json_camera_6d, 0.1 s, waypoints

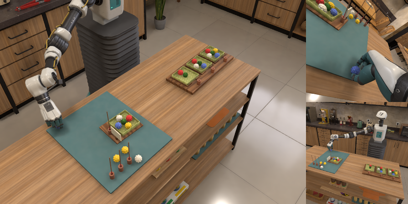R -457 109 1401, 0 71 71, 62 55 -55, 14, tips 15 25 124, 15 65 125, 7 44 72, -10 41 64, -21 39 58. Base. Camera 1095, 0 -71 -71
{"arm": {"position": [-0.457, 0.109, 1.401], "rotation": [0.782, -0.445, 0.437, 0.624, 0.553, -0.553], "gripper": 0.014, "thumb": [0.015, 0.025, 0.124], "index": [0.015, 0.065, 0.125], "middle": [0.007, 0.044, 0.072], "ring": [-0.010, 0.041, 0.064], "little": [-0.021, 0.039, 0.058]}, "base": [0.000, 0.000, 0.000]}

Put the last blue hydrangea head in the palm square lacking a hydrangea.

{"arm": {"position": [-0.456, 0.109, 1.400], "rotation": [0.779, -0.446, 0.440, 0.627, 0.549, -0.553], "gripper": 0.000, "thumb": [0.016, 0.033, 0.123], "index": [0.016, 0.058, 0.123], "middle": [0.007, 0.044, 0.069], "ring": [-0.010, 0.041, 0.061], "little": [-0.021, 0.040, 0.056]}, "base": [0.000, 0.000, 0.000]}
